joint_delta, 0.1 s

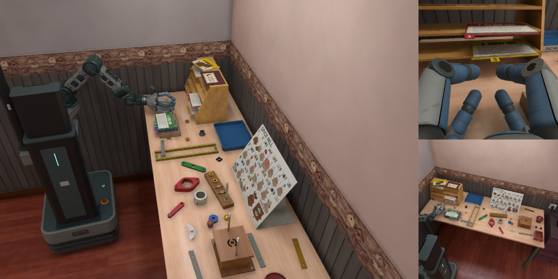R joints 26 81 40 107 -6 -48 129, 44 -689 62, -22 -96 -17, -67 28 -69, 38, tips 0 -29 157, 29 0 157, 0 28 157, -28 0 157. Torso joints 442. Base. Camera -1759 -379 1184, 76 -23 -61, -29 -96 1

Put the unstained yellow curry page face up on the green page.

R504495510490500492502501t500501500i500500500m500501500r500500500 B500500500
